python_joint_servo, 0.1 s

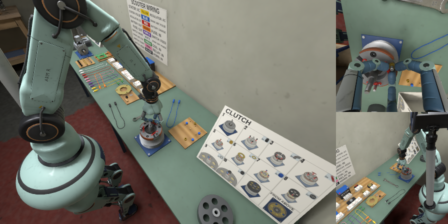R joints 11 20 126 4 27 7, 365 -70 112, 0 1 -100, 93 -37 -1, 14, tips 0 -15 132, 13 7 132, -13 7 132. Torso joints 289. Base. Camera 109 -535 736, 41 55 -73, 79 -61 -2
arm.servo_j([0.190, 0.348, 2.200, 0.072, 0.480, 0.130])
arm.gripper.move(0.014)
arm.move_thumb(0.000, -0.015, 0.132)
arm.move_index(0.013, 0.007, 0.132)
arm.move_middle(-0.013, 0.007, 0.132)
torso.move(0.289)
base.move(0.000, 0.000, 0.000)

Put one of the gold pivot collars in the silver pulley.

arm.gripper.move(0.019)
arm.move_thumb(0.000, -0.017, 0.132)
arm.move_index(0.015, 0.008, 0.132)
arm.move_middle(-0.016, 0.009, 0.132)
